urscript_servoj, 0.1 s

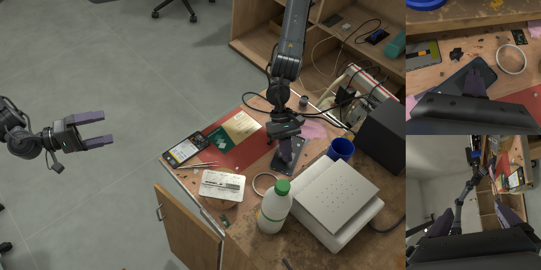R joints 66 58 -101 89 11 59 -24, 499 -153 949, 0 100 0, 0 0 -100, 94. L joints 83 52 -123 87 -16 -23 -64, 629 366 771, 64 0 -76, 0 -100 0, 0. Torso joints 374. Camera 1137 -42 1696, -58 15 -80, 27 96 -1
servoj([1.1522, 1.0113, -1.7573, 1.5489, 0.1933, 1.0310, -0.4144]) # right
rq_move(0) # right
servoj([1.4449, 0.9161, -2.1405, 1.5105, -0.2833, -0.4079, -1.1099]) # left
rq_move(254) # left
set_torso([0.374])

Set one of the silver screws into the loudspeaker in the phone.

servoj([1.1545, 0.9865, -1.7707, 1.5513, 0.2083, 1.0044, -0.4739]) # right
rq_move(109) # right
servoj([1.4585, 0.9274, -2.1367, 1.5263, -0.2989, -0.4102, -1.1097]) # left
rq_move(250) # left
